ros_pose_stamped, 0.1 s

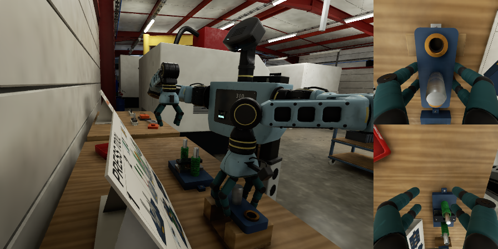R 280 -216 1059, -1 0 -100, -95 32 1, 57, tips 18 -36 131, 19 37 131, -19 37 131, -19 -37 131. L 389 239 949, 0 0 -100, 95 -32 0, 54, tips 19 35 131, 19 -35 131, -19 -35 131, -19 35 131. Base. Camera 758 480 1220, -63 -75 -19, -77 63 5
right_pose: {position: {x: 0.2805, y: -0.2163, z: 1.0592}, orientation: {x: 0.583, y: -0.813, z: -0.003, w: 0.003}}
right_gripper: {position: 0.0571}
right_thumb: {thumb_x: 0.0182, thumb_y: -0.0364, thumb_z: 0.1306}
right_index: {index_x: 0.0186, index_y: 0.0369, index_z: 0.1309}
right_middle: {middle_x: -0.0186, middle_y: 0.0368, middle_z: 0.1309}
right_ring: {ring_x: -0.0186, ring_y: -0.0366, ring_z: 0.1311}
left_pose: {position: {x: 0.3893, y: 0.2392, z: 0.9485}, orientation: {x: -0.812, y: -0.584, z: -0.002, w: 0.001}}
left_gripper: {position: 0.0535}
left_thumb: {thumb_x: 0.0186, thumb_y: 0.0351, thumb_z: 0.1308}
left_index: {index_x: 0.0186, index_y: -0.0346, index_z: 0.1310}
left_middle: {middle_x: -0.0186, middle_y: -0.0347, middle_z: 0.1310}
left_ring: {ring_x: -0.0186, ring_y: 0.0351, ring_z: 0.1312}
base: {forward: 0.0000, left: 0.0000, turn_left: 0.000}

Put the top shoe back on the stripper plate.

right_pose: {position: {x: 0.2801, y: -0.2164, z: 1.0593}, orientation: {x: 0.583, y: -0.813, z: -0.003, w: 0.003}}
right_gripper: {position: 0.0576}
right_thumb: {thumb_x: 0.0182, thumb_y: -0.0366, thumb_z: 0.1306}
right_index: {index_x: 0.0186, index_y: 0.0373, index_z: 0.1309}
right_middle: {middle_x: -0.0186, middle_y: 0.0367, middle_z: 0.1308}
right_ring: {ring_x: -0.0186, ring_y: -0.0364, ring_z: 0.1309}
left_pose: {position: {x: 0.3894, y: 0.2393, z: 0.9590}, orientation: {x: -0.812, y: -0.584, z: -0.003, w: 0.001}}
left_gripper: {position: 0.0385}
left_thumb: {thumb_x: 0.0186, thumb_y: 0.0067, thumb_z: 0.1222}
left_index: {index_x: 0.0186, index_y: 0.0088, index_z: 0.1132}
left_middle: {middle_x: -0.0186, middle_y: 0.0088, middle_z: 0.1132}
left_ring: {ring_x: -0.0186, ring_y: -0.0083, ring_z: 0.1134}
base: {forward: 0.0000, left: 0.0001, turn_left: 0.000}
